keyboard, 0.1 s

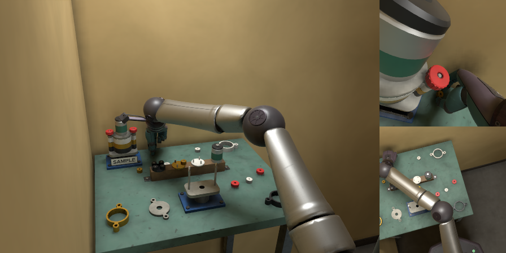R -123 567 976, 0 100 0, -11 0 99, 18, tips 15 30 124, 24 63 125, 6 63 125, -10 40 66, -22 39 60. Base. Camera 585, 1 43 90, 100 -2 0

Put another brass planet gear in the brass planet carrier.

> f1 x1
